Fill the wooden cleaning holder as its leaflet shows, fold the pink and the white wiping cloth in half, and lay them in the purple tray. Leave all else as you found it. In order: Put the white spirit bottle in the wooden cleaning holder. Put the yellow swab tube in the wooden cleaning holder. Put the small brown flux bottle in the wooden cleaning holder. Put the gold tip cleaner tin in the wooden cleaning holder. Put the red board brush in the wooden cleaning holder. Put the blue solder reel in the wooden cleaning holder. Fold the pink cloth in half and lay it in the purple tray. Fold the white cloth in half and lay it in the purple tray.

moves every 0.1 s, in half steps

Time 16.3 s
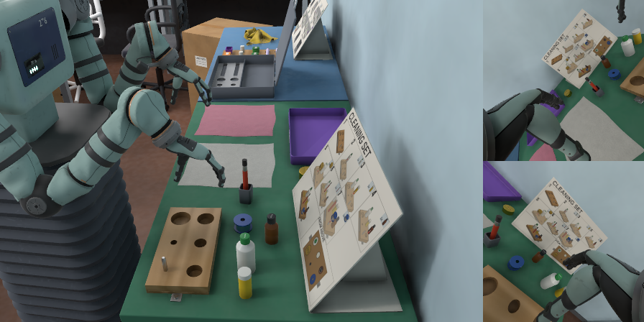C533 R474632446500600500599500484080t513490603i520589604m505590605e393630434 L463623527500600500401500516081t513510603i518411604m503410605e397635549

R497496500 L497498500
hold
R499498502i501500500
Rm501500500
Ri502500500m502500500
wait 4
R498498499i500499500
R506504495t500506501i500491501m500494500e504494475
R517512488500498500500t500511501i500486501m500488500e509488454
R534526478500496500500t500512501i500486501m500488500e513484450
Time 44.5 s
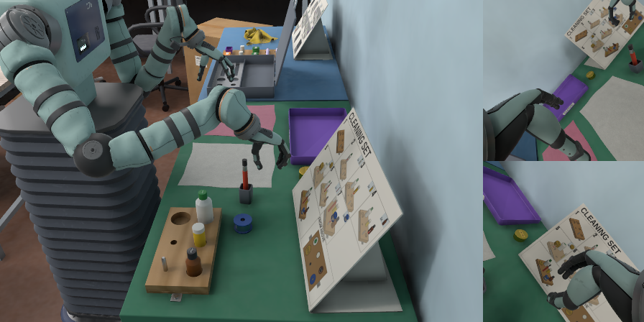C533 R516641476500600501599500515034t513516604i520563605m506563605e427609443 L479623571500600500401500511081t513510603i518411604m503410605e413635590

B517561510
B516557509
B514551508
B512543507
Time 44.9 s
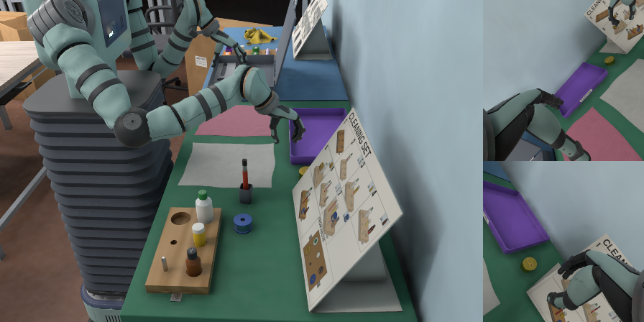C533 R528641505500600500598500517034t513516604i520563605m506563605e439609468 L489623599500600500400500508081t513510603i518411604m503410605e421635615

B510535505
B507525504
B504514502
hold
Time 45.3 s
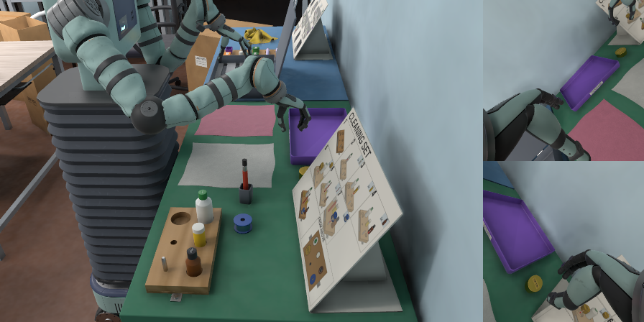C533 R533641518500600500598500519034t513516604i520563605m506563605e444609480 L492623612500600500400500507081t513510603i518411604m503410605e425635627

hold
hold
hold
hold
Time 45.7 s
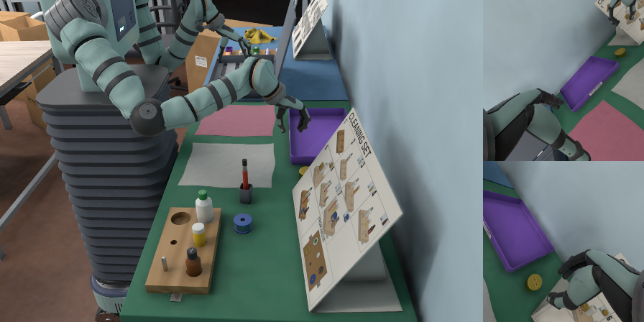C533 R532641516500600501598500519034t513516604i520563605m506563605e445609480 L492622610500600500400500507081t513510603i518411604m503410605e425635627

hold
hold
hold
hold
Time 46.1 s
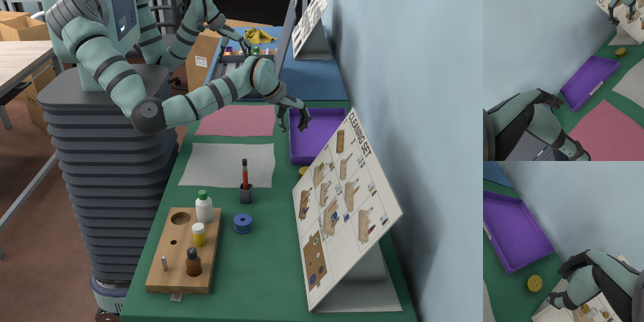C533 R533641518500600500598500519034t513516604i520563605m506563605e445609480 L492623611500600500400500507081t513510603i518411604m503410605e425635627

R502508501t500495500i500505500m500504500
R508522503t500490500i500510500m500510500
R517542508t500485500i500514500m500514500
R526560509
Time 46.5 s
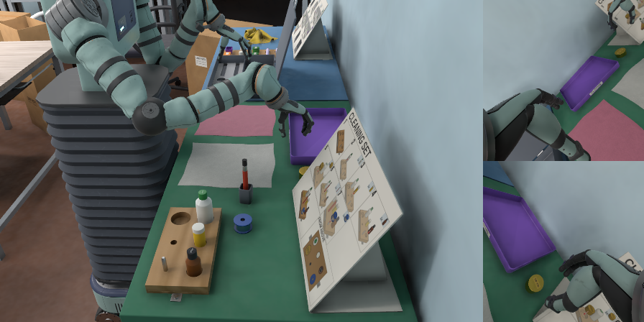C533 R534645518500600501598500519046t513510604i520569606m506569605e445610483 L492623610500600500400500507081t513510603i518411604m503410605e425635627

R530572510t500493500
R530578510
R530576510
R527566508
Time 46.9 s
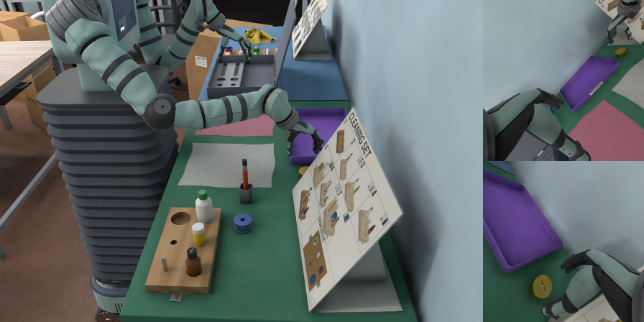C533 R542664520500600501598500519064t513501604i520577605m506578605e450611492 L492623610500600500400500507081t513510603i518411604m503410605e425635627

R518544506
R510524503
R503510502
R500504500
